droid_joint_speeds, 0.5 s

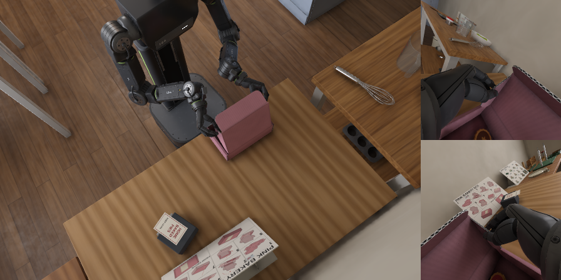R joints 7 9 -33 119 -49 -70 132, 540 -120 957, 91 30 -29, 32 -95 0, 0, tips 14 33 104, 17 46 105, 3 45 105, -11 48 102, -24 41 92. L joints 11 13 -35 117 -41 -66 132, 556 100 954, 86 -42 -29, -44 -90 0, 0, tips 15 -37 104, 18 -51 106, 3 -50 104, -11 -53 102, -23 -44 91. Torso joints 720. Base. Camera 978 -372 2122, -34 17 -93, 62 78 -9

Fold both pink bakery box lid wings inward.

[-0.15, -0.01, -0.04, -0.10, -0.10, -0.03, 0.07, 1.00, -0.001, -0.002, 0.001, 0.000, 0.000, 0.000, 0.000, 0.000, 0.000, 0.000, 0.000, 0.000, 0.000, 0.000, 0.000, -0.15, 0.00, -0.04, -0.08, -0.10, -0.03, 0.04, 1.00, -0.003, 0.000, 0.000, 0.000, 0.000, 0.000, 0.000, 0.000, 0.000, 0.000, 0.000, 0.000, 0.000, 0.000, 0.000, -0.001, 0.000, 0.000, 0.000]
